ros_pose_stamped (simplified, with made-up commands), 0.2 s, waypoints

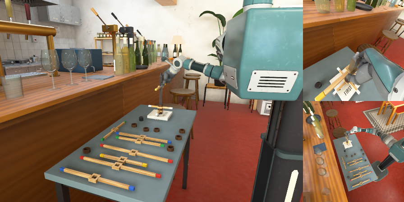R 366 -693 960, 41 11 -91, 27 -96 1, 22, tips 15 21 124, 15 72 125, 7 45 64, -10 43 57, -21 42 52. Base. Camera 264 592 1215, 13 -95 -28, -99 -13 1
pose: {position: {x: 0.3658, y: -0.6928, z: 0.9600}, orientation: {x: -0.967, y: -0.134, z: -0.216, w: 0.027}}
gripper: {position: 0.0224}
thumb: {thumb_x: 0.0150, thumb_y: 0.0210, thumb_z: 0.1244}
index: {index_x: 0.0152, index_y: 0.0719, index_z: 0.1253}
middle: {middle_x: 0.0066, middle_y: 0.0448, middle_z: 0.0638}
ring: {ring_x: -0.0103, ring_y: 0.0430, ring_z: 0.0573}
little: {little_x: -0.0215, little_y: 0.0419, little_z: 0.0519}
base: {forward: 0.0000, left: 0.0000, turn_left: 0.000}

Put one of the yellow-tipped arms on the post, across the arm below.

pose: {position: {x: 0.3658, y: -0.6929, z: 0.9138}, orientation: {x: -0.964, y: -0.153, z: -0.215, w: 0.020}}
gripper: {position: 0.0073}
thumb: {thumb_x: 0.0150, thumb_y: 0.0289, thumb_z: 0.1230}
index: {index_x: 0.0160, index_y: 0.0645, index_z: 0.1241}
middle: {middle_x: 0.0067, middle_y: 0.0448, middle_z: 0.0639}
ring: {ring_x: -0.0097, ring_y: 0.0427, ring_z: 0.0568}
little: {little_x: -0.0215, little_y: 0.0415, little_z: 0.0514}
base: {forward: -0.0006, left: -0.0003, turn_left: 0.000}
